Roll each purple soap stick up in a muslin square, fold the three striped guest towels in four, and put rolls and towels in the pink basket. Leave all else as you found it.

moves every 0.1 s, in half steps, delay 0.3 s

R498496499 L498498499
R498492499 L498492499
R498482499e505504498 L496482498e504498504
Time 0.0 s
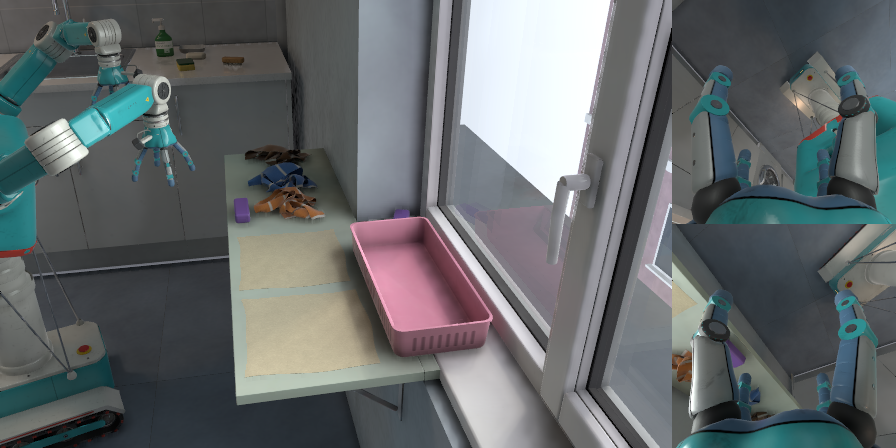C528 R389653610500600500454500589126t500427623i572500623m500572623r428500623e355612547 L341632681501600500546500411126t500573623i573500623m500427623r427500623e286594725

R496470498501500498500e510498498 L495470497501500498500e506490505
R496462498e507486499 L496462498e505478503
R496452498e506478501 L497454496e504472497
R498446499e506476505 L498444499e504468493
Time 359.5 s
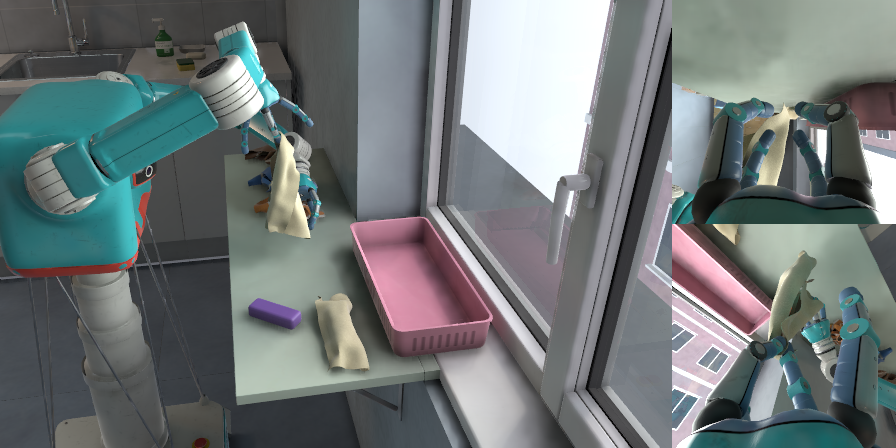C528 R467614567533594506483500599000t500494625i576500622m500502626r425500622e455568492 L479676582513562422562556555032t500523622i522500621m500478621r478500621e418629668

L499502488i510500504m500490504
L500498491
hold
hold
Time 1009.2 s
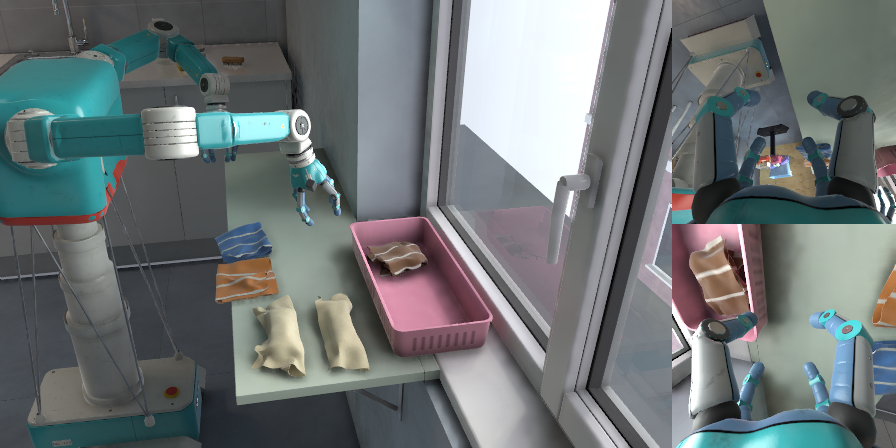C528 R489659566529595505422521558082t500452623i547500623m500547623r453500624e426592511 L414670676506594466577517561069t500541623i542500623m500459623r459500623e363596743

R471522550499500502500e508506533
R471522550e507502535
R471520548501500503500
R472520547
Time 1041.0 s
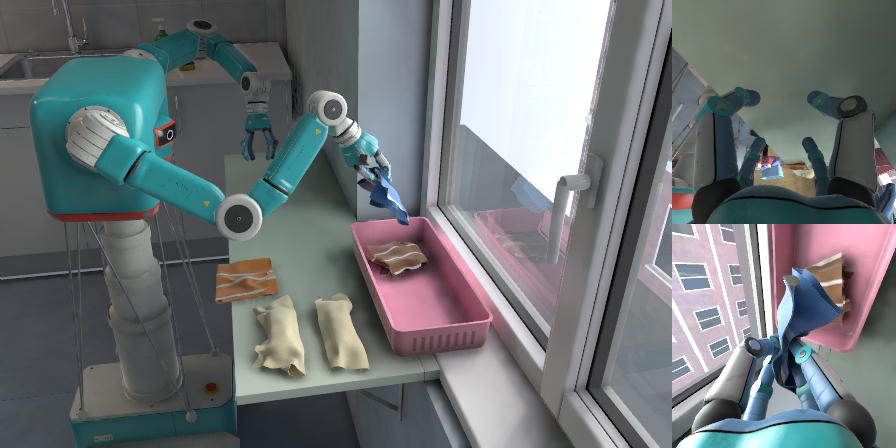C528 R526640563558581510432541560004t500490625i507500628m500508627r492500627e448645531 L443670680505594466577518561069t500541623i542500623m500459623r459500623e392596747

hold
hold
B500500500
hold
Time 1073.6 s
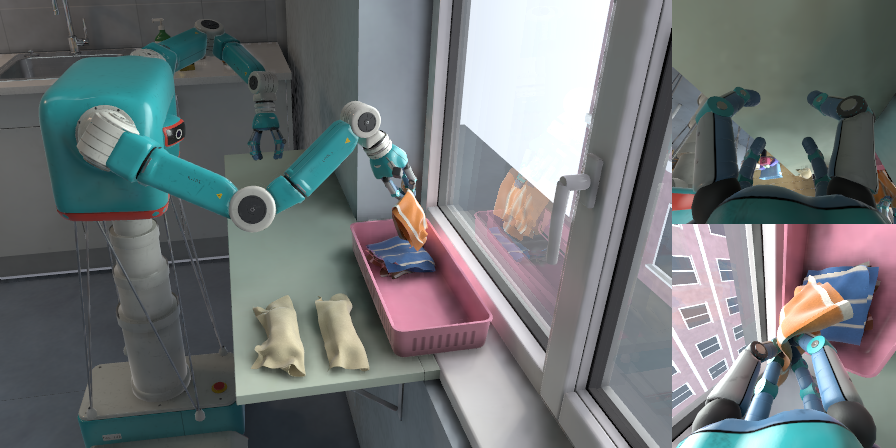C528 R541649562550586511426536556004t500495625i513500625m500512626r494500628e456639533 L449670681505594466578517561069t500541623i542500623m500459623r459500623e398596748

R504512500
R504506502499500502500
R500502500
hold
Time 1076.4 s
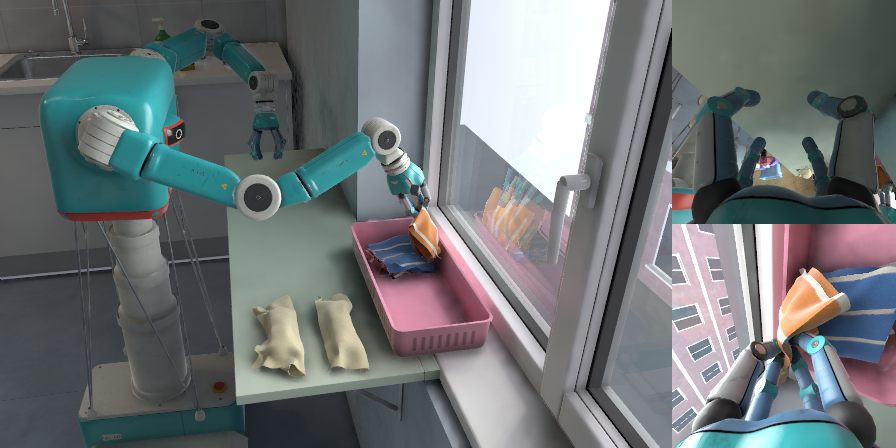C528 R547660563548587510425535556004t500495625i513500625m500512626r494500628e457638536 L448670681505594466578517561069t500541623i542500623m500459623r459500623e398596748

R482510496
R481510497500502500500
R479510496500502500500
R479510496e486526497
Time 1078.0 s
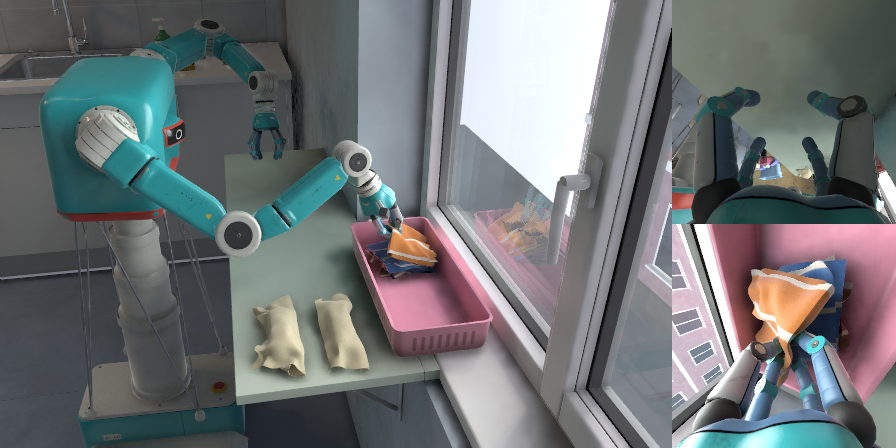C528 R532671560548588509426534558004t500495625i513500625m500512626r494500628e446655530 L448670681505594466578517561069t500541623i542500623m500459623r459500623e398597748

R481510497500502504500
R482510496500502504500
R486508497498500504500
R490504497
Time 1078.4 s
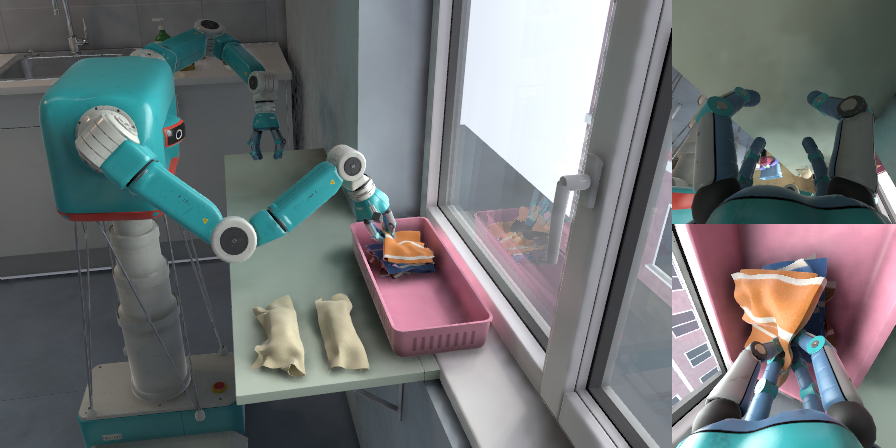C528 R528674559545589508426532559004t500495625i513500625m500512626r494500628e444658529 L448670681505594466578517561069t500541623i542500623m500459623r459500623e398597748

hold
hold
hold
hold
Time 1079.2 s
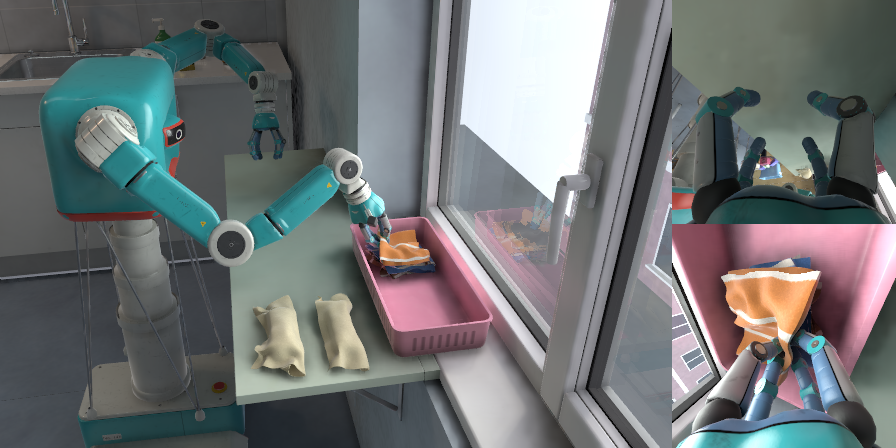C528 R526676559543590507425531559004t500495625i513500625m500512626r494500628e443658528 L448670681505594466578517561069t500541623i542500623m500459623r459500623e398597748

R495492497499500502500t500479499i520500499m500520498r468500496
R496494500501500503500t500487499i513500500m500513500r482500496
R496494500501500503500i506500500m500505500r493500498
R496494500498500504500
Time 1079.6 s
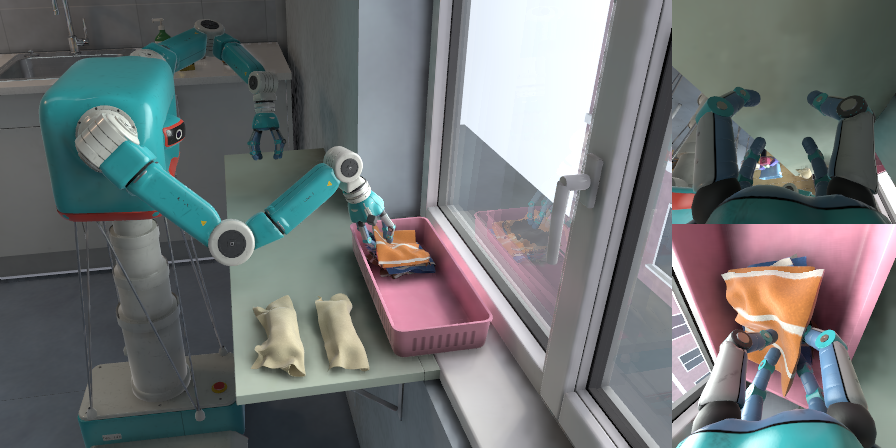C528 R525675559542591507425530559038t500475623i525500623m500526623r476500625e444658528 L448670681505594466578517561069t500541623i542500623m500459623r459500623e398597748

R496492498
R496492498499500502500r501500500
R496494500501500503500
R496494500
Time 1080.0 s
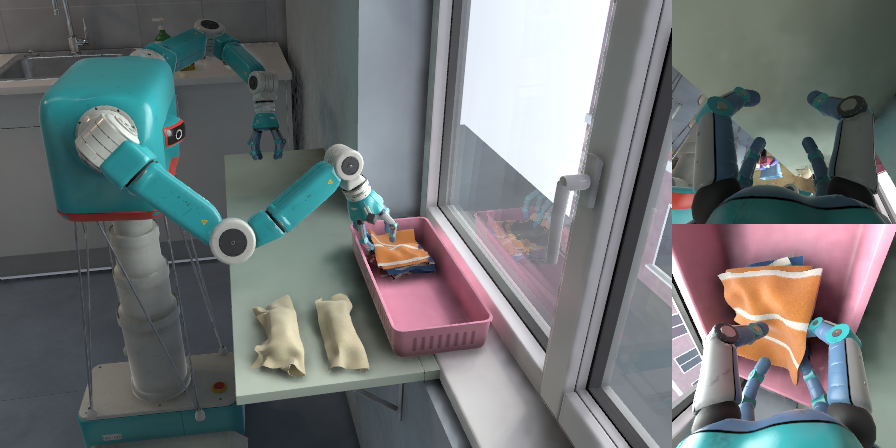C528 R524675559540592506424528559049t500469623i531500623m500531623r468500623e444657528 L448670681505594466578517561069t500541623i542500623m500459623r459500623e398597748

R496494500499500502500
R496494498499500502500
R496494498499500502500
R494494499500500504500
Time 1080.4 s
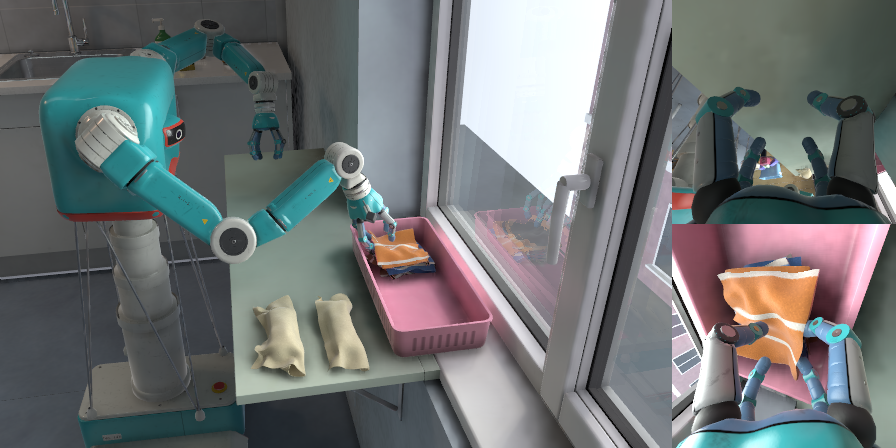C528 R523674559538592507424527559049t500469623i531500623m500531623r469500623e445657528 L448670681505594466578517561069t500541623i542500623m500459623r459500623e398597748

R494492499
hold
hold
hold
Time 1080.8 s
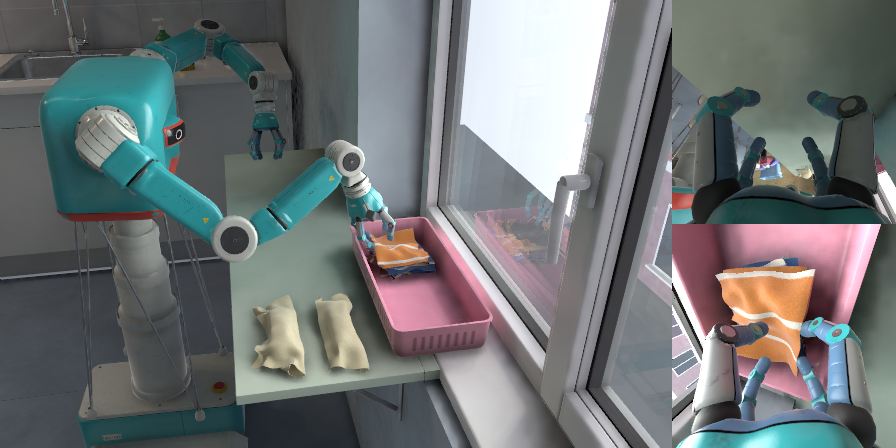C528 R523673559536593506423525559049t500469623i531500623m500531623r469500623e445656528 L448670681505594466578517561069t500541623i542500623m500459623r459500623e398597748

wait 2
R496492500
R492486498
R490482497
R486480497
R485478495499500497500e495504502
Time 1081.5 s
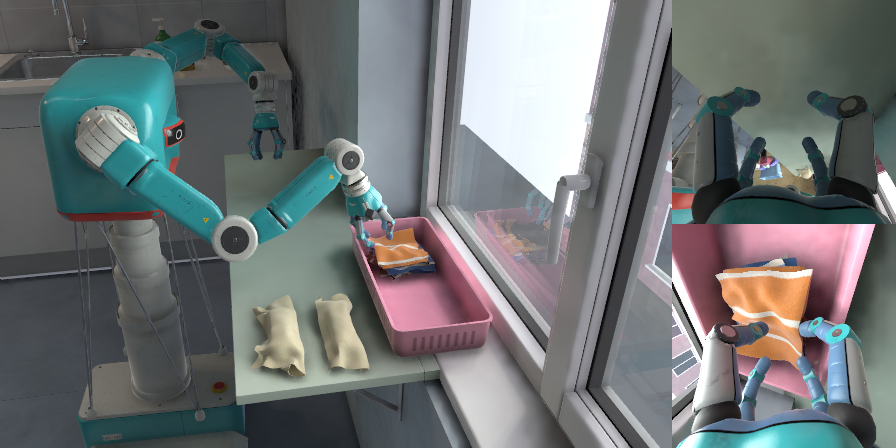C528 R522672558536593506423525559049t500469623i531500623m500531623r469500623e445656528 L448670681505594466578517561069t500541623i542500623m500459623r459500623e398597748

R483476489
R481476484500494500500
R478474478500488500500
R476472472500486500500
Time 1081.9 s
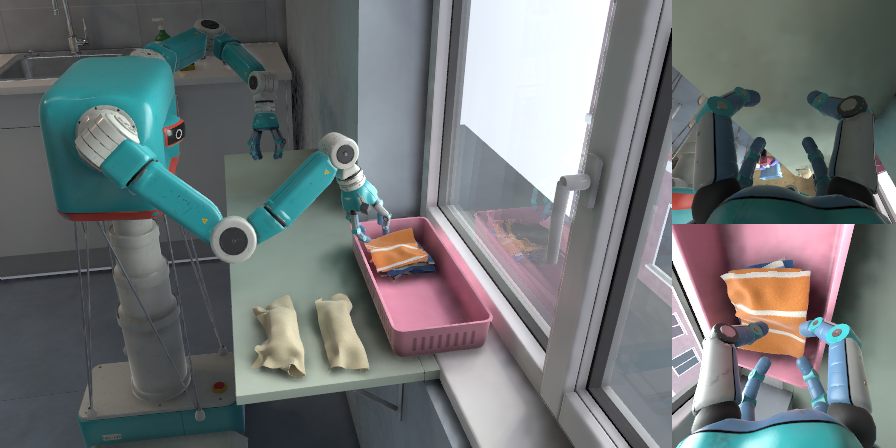C528 R519667557537593506424527559049t500469623i531500623m500531623r469500623e444657528 L448670681505594466578517561069t500541623i542500623m500459623r459500623e398596748

R473472469500484500500e494496459
R472472466500484500500e493490447
R473472464500484500500e493484443
R474476462499484502500e490480439
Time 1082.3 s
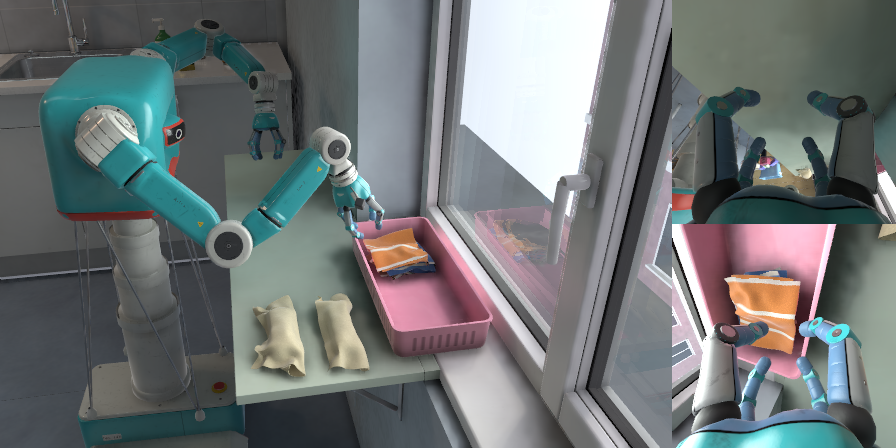C528 R514662552536593510418527551049t500469623i531500623m500531623r469500623e443656521 L448670681505594466578517561069t500541623i542500623m500459623r459500623e398596748

R473482455496482503500e487478436
R473488446492478503500e483472427
R475494443489476504500e478464422
R474498440488476505500e475456420
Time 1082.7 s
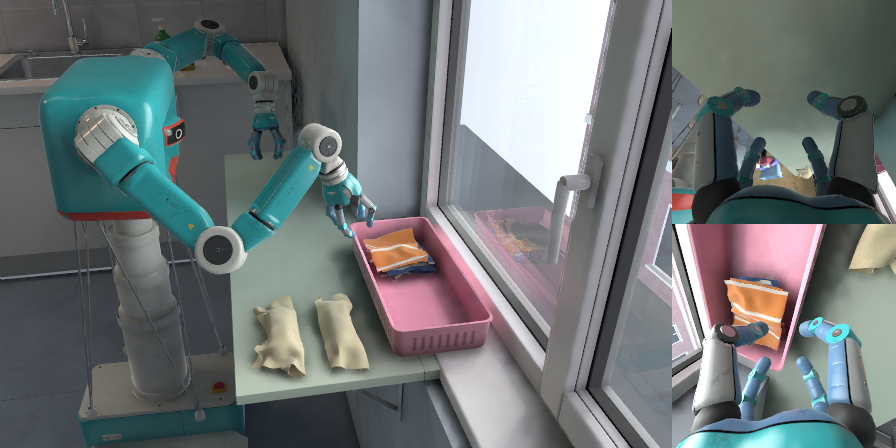C528 R508657543534593513412527539049t500469623i531500623m500531623r469500623e441652507 L448670681505594466578517561069t500541623i542500623m500459623r459500623e398596748

R475498438488476505500e469452422
R476498437488476505500e465448427
R476496437489476504500e462444432
R473498437489476504500e461440436
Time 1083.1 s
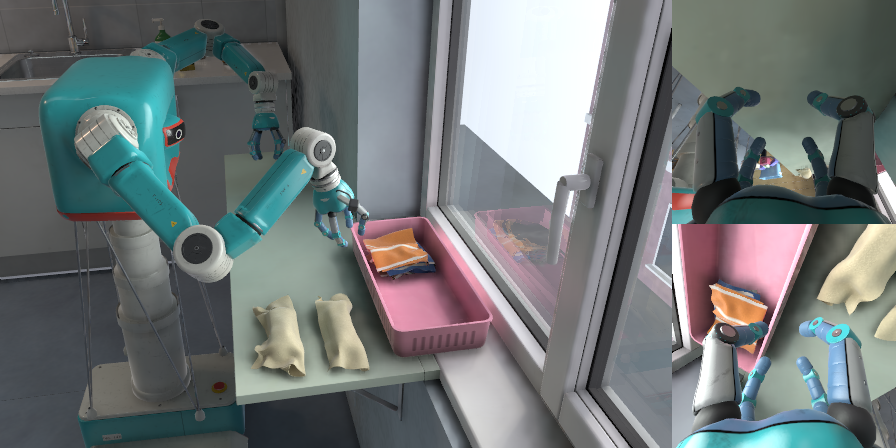C528 R503657530529595511406526520049t500469623i531500623m500531623r469500623e435643490 L448670681505594466578517561069t500541623i542500623m500459623r459500623e398597748

R472498439488476505500e461448447
R475498438488476505500e462448454
R478496440489478504500e463452462
R479496452492482503500
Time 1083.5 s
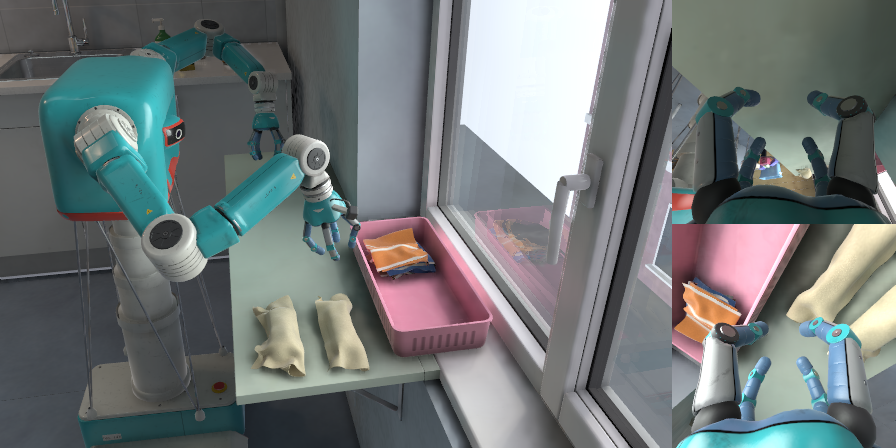C528 R497657516524597507403524500049t500469623i531500623m500531623r469500623e427630476 L448670681505594466578517561069t500541623i542500623m500459623r459500623e398596748

R485496468495488502500
R493498483496494503500
hold
R500498500500500500500
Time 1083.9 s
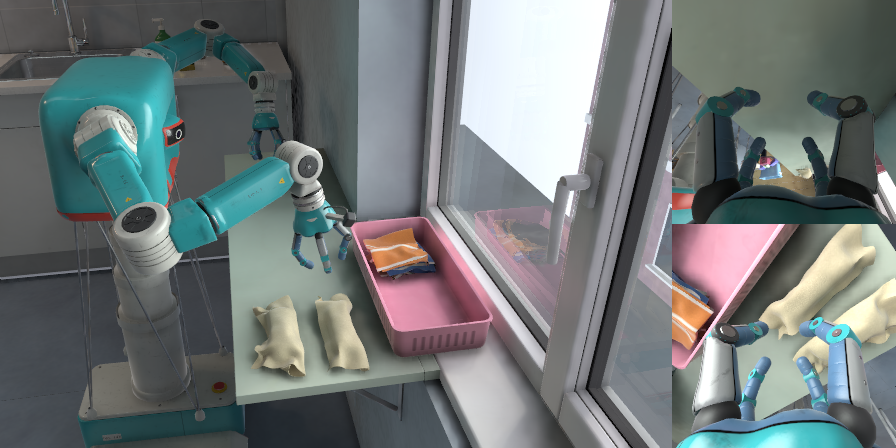C528 R493657505521598504404522485049t500469623i531500623m500531623r469500623e420623470 L448670681505594466578517561069t500541623i542500623m500459623r459500623e398596748

hold
B501500499
B509500499
B520500499
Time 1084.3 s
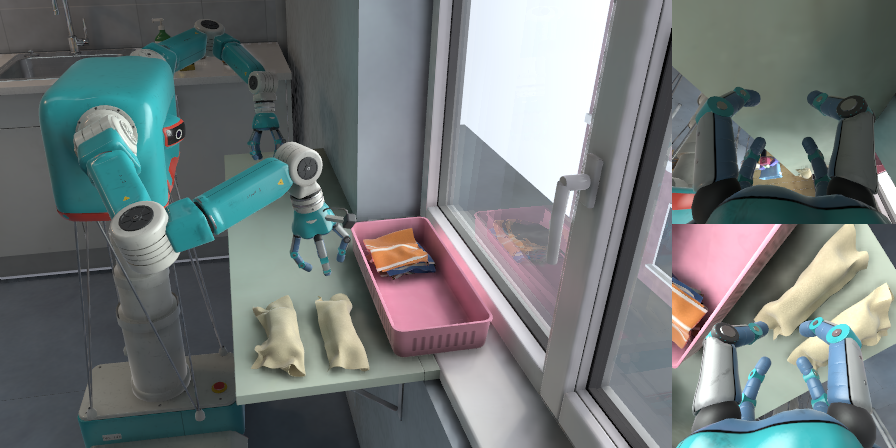C528 R493657504520598504404521484049t500469623i531500623m500531623r469500623e420623470 L448670681505594466578517561069t500541623i542500623m500459623r459500623e398596748

R506500501 B523500500
B517500500
hold
hold
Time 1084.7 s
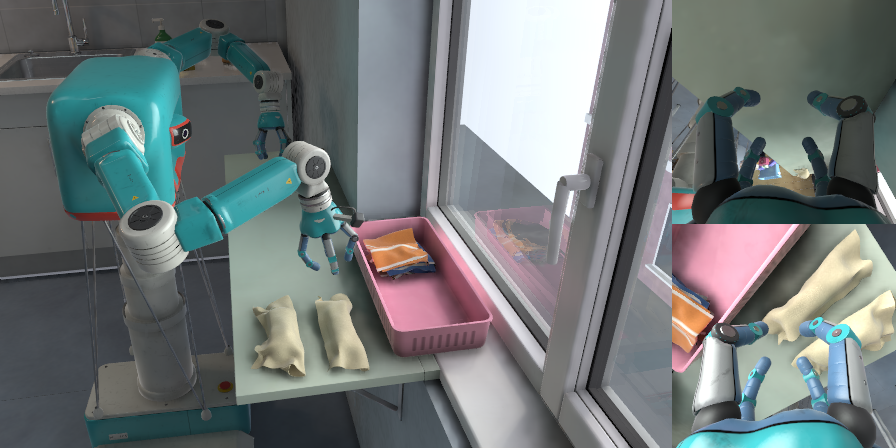C528 R500657505520598503403521484049t500469623i531500623m500531623r469500623e427623471 L456670682505594466578517561069t500541623i542500623m500459623r459500623e405596749

R496496500
hold
hold
hold
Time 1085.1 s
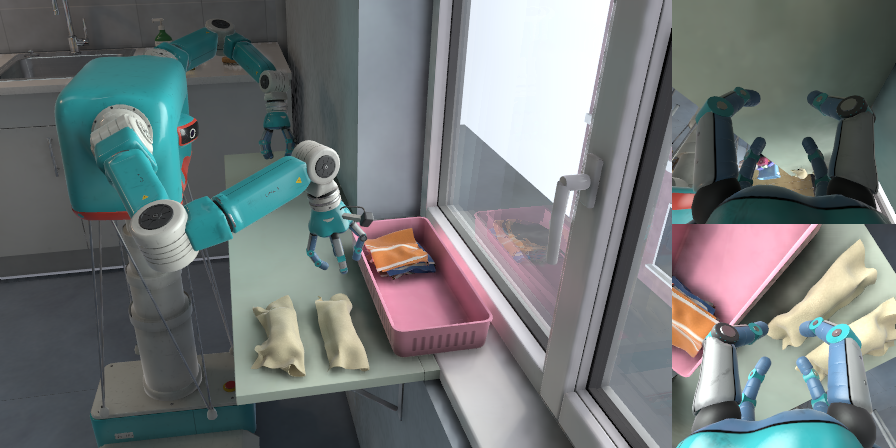C528 R501657505521598503403521484049t500469623i531500623m500531623r469500623e429623471 L457670682505594466578517561069t500541623i542500623m500459623r459500623e407596749

hold
hold
B500500500
Rt500495502i507500502m500505502r493500502
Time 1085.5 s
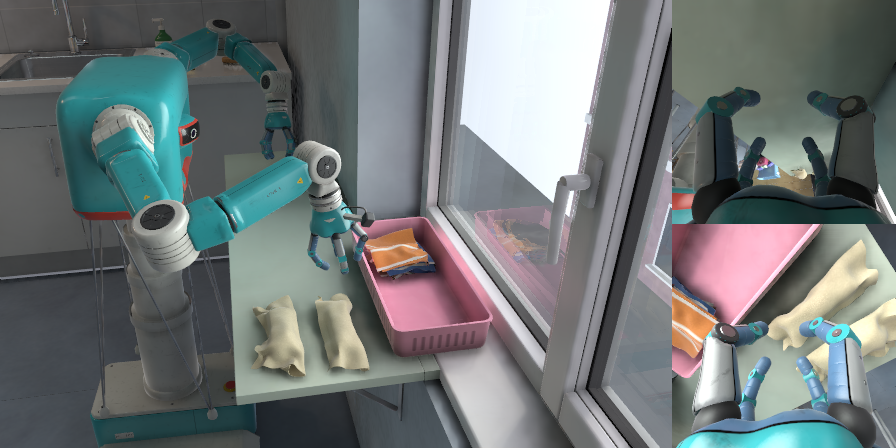C528 R501657505520598503403521484049t500469623i531500623m500531623r469500623e429623471 L457670682505594466578517561069t500541623i542500623m500459623r459500623e407596749

Rt500482504i525500503m500518504r475500503
Rt500472503i551500495m500532503r449500495
Rt500467499i556500486m500536499r444500486
Ri542500483m500527496r458500483
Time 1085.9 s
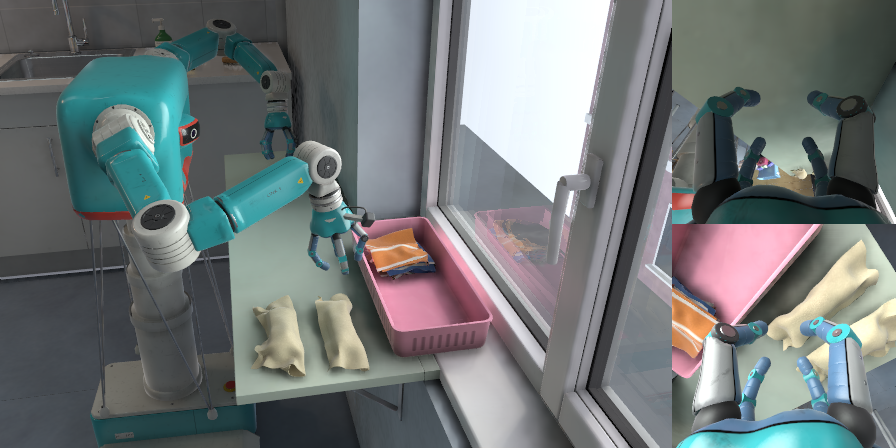C528 R501657505520598503403521484053t500466624i534500624m500533624r466500624e429623471 L457670682505594466578517561069t500541623i542500623m500459623r459500623e407596749

Rt500484496m500515496r479500487
Rt500492498i509500493r492500493
Rt500496499r495500496
Rt500499500
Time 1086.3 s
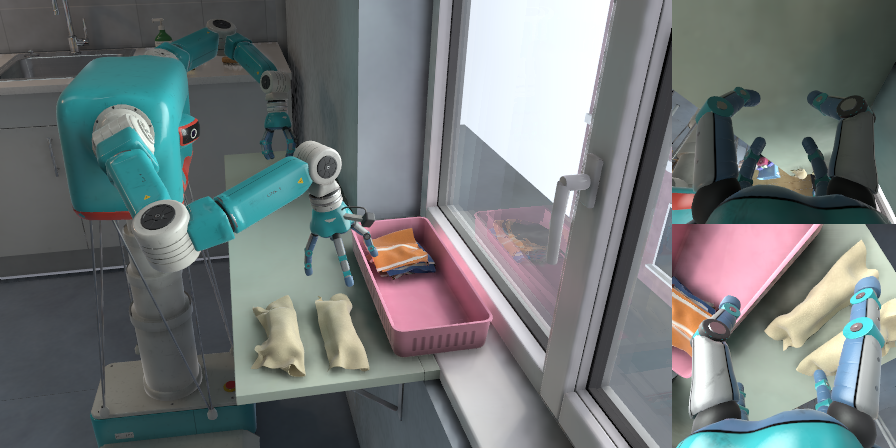C528 R501657505520598503403521484126t500431624i591500613m500570624r408500612e429623471 L457670682505594466578517561069t500541623i542500623m500459623r459500623e407596749

R498498499500502500500t500504500m500497500
R498498499502514501500t500513500m500488500
R497500496506528501500m500488500
R497502496506534501500t500511500m500489500
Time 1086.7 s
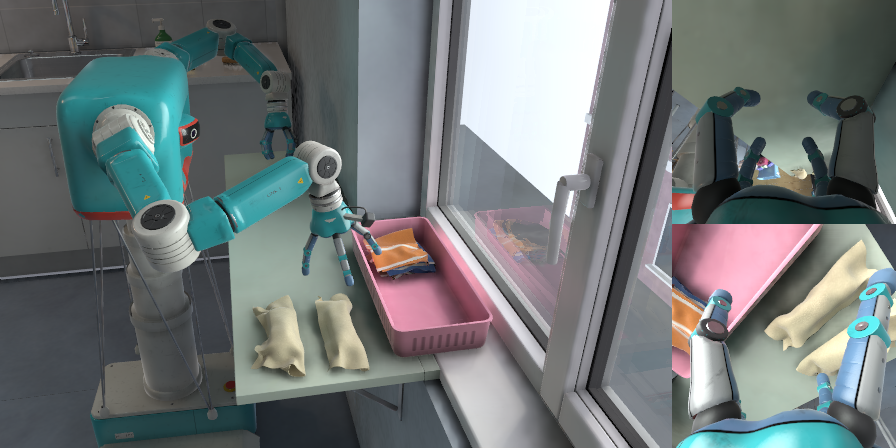C528 R501657505520598503403521485126t500428623i595500610m500572623r403500608e429623471 L457670682505594466578517561069t500541623i542500623m500459623r459500623e407596749

R497502496506534501500t500507500m500489500
R499502497508534502500t500506500m500489500
R499502497508534502500t500505500m500489500
R497502496506534501500t500505500m500489500
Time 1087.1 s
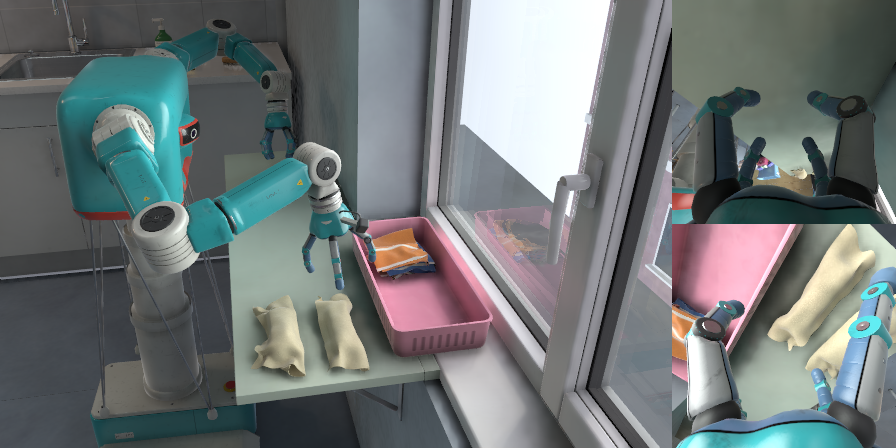C528 R501658505520598503402520509102t500442623i595500609m500558623r403500608e428624471 L457670682505594466578517561069t500541623i542500623m500459623r459500623e407596749

R498500495506536501500t500506500m500490500
R498500495506536501500t500508500m500495500
R497502496506534501500t500508500m500496500
R497502496506534501500t500508500
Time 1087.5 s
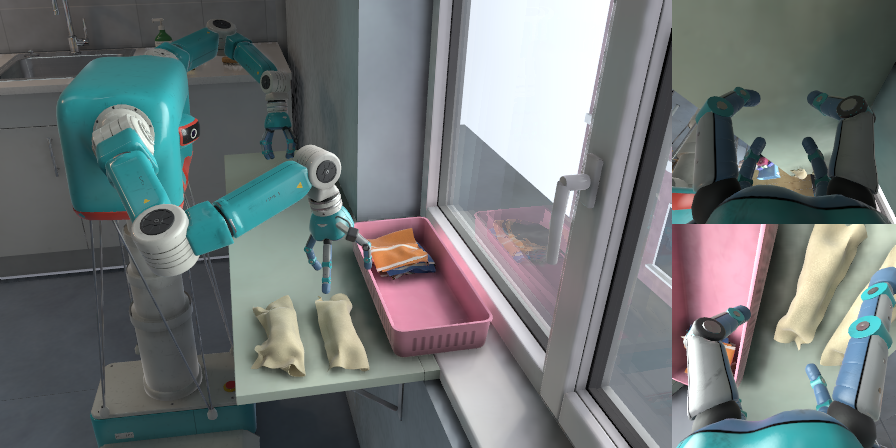C528 R501659504520598503408518536083t500448623i595500609m500545623r403500608e428625471 L457670682505594466578517561069t500541623i542500623m500459623r459500623e407596749

R497502496508534502500t500501500m500490499r501500501
R497502496508534502500t500501500m500499500r501500500
R497502496506534501500t500507499m500491498
R497502496505536503500t500503500i501500499m500503500
